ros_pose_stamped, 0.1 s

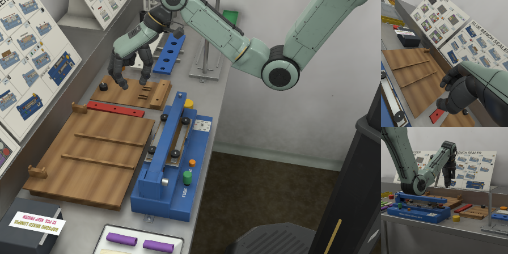R 469 389 181, -3 1 -100, 41 91 -1, 32, tips 19 31 149, 31 81 150, 8 82 150, -13 48 79. Base. Camera -379 912 855, 57 -50 -65, -63 -77 4
pose: {position: {x: 0.4688, y: 0.3892, z: 0.1806}, orientation: {x: -0.211, y: -0.977, z: 0.001, w: 0.016}}
gripper: {position: 0.0317}
thumb: {thumb_x: 0.0191, thumb_y: 0.0307, thumb_z: 0.1488}
index: {index_x: 0.0307, index_y: 0.0813, index_z: 0.1498}
middle: {middle_x: 0.0081, middle_y: 0.0816, middle_z: 0.1496}
ring: {ring_x: -0.0133, ring_y: 0.0483, ring_z: 0.0794}
base: {forward: 0.0000, left: 0.0000, turn_left: 0.000}

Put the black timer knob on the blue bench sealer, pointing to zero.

pose: {position: {x: 0.4866, y: 0.3870, z: 0.1825}, orientation: {x: -0.287, y: -0.958, z: 0.002, w: 0.012}}
thumb: {thumb_x: 0.0190, thumb_y: 0.0308, thumb_z: 0.1488}
index: {index_x: 0.0306, index_y: 0.0820, index_z: 0.1499}
middle: {middle_x: 0.0081, middle_y: 0.0821, middle_z: 0.1490}
ring: {ring_x: -0.0133, ring_y: 0.0482, ring_z: 0.0794}
